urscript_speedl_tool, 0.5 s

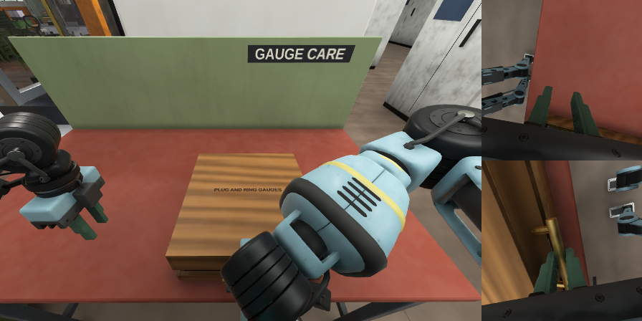R 22 416 111, -1 97 25, 0 25 -97, 14. L -313 358 195, 1 100 -9, -2 9 100, 29. Base. Head 0 41. Camera 518, 0 66 75, 100 0 0

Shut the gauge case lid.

speedl(in_tool([0.000, 0.005, 0.015, -0.02, 0.00, 0.00]), a=5) # right
rq_move(255) # right
speedl(in_tool([0.000, 0.000, 0.000, 0.00, 0.00, 0.00]), a=5) # left
rq_move(187) # left
set_base([0.000, 0.000, 0.000])
set_head([0.00, 0.00])
